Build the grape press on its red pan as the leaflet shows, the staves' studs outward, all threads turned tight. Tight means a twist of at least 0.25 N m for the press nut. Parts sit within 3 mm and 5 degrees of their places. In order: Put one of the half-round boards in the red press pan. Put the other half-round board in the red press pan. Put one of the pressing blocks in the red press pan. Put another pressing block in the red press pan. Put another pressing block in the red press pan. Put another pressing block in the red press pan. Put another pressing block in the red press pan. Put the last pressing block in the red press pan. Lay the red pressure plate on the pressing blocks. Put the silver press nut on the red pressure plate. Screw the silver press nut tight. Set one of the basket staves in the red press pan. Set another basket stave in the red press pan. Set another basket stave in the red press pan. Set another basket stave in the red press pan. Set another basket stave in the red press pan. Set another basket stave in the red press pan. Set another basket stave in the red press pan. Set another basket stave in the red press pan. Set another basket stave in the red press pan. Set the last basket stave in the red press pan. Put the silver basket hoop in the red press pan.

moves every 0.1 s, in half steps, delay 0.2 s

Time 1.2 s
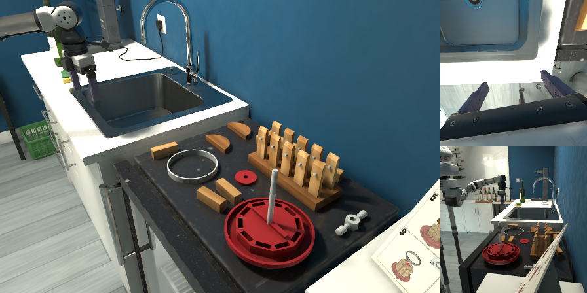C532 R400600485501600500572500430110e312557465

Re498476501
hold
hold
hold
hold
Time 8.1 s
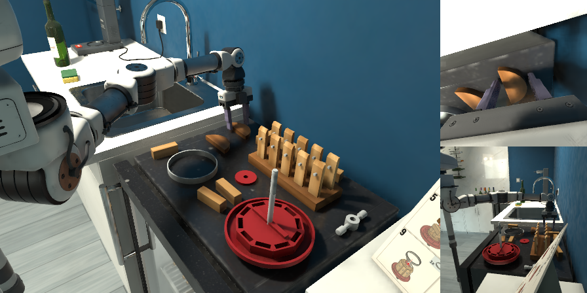C532 R519636498512598483584500555060e451575441

hold
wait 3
R500484500
R500464500
R501432497
R501410491
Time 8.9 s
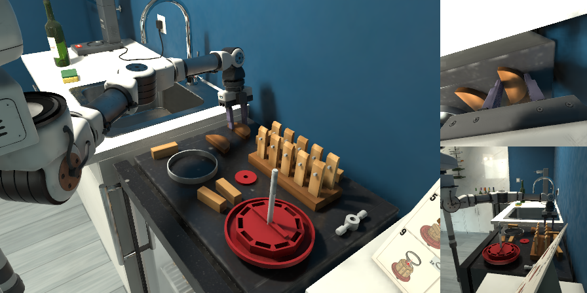C532 R519636498511598483584500555045e451574441

R503392480
R504392464
R507400442
R511414424
R513438406
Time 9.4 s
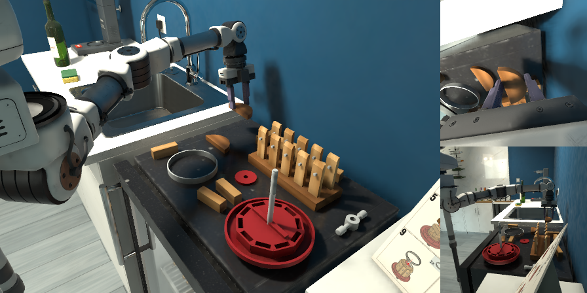C532 R520612494512598483584499555045e448563441

R515458395498498501500e449460495
R516482386
R516496381497498499500
R518510381
R519516382
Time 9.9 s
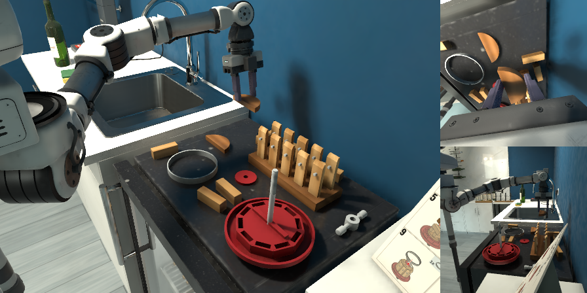C532 R523598470511598484583500555045e435552441

R519522382
R517522383500498500500
R517522383
R517520383
R518520385497500499500
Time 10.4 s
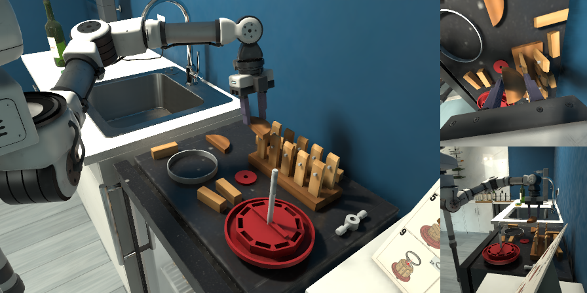C532 R527602440512598484583499556043e430549440

R516520386
R516522386
R516522386500498500500
R516520386
R515520390e553502494
